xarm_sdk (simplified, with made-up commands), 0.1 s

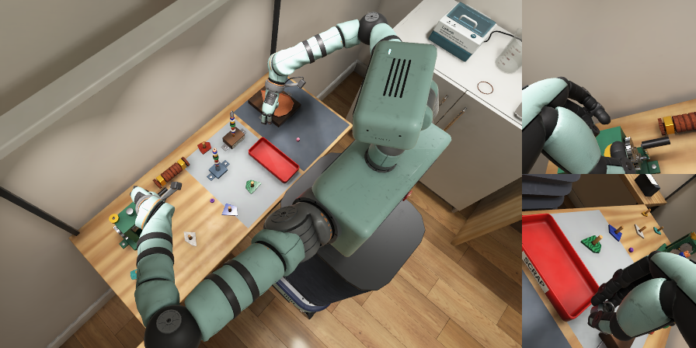R 401 -88 942, -1 0 -100, -30 95 0, 5, tips 13 30 104, 20 46 105, 5 49 105. L 410 380 1053, 13 -35 -93, -93 -36 0, 14, tips 14 -21 90, 14 -58 92, 6 -36 62. Base. Camera -21 432 1970, 26 -31 -91, -71 -70 3
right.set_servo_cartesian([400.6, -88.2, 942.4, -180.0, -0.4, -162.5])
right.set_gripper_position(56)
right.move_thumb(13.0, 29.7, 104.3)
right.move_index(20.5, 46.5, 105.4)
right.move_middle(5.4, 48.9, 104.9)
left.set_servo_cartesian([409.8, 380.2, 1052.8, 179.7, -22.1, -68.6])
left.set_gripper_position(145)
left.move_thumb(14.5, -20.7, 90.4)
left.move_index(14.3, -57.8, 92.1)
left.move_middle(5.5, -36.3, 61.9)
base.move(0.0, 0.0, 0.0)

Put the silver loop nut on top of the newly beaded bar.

right.set_servo_cartesian([409.0, -41.0, 959.6, -180.1, 0.1, -159.5])
right.set_gripper_position(0)
right.move_thumb(14.5, 39.7, 101.3)
right.move_index(18.7, 41.8, 103.4)
right.move_middle(5.1, 43.3, 102.3)
left.set_servo_cartesian([409.4, 379.7, 1053.1, 179.7, -22.1, -68.7])
left.set_gripper_position(146)
left.move_thumb(14.5, -20.3, 90.2)
left.move_index(14.3, -57.9, 92.1)
left.move_middle(5.5, -36.4, 61.2)
base.move(-0.1, 0.0, 0.0)
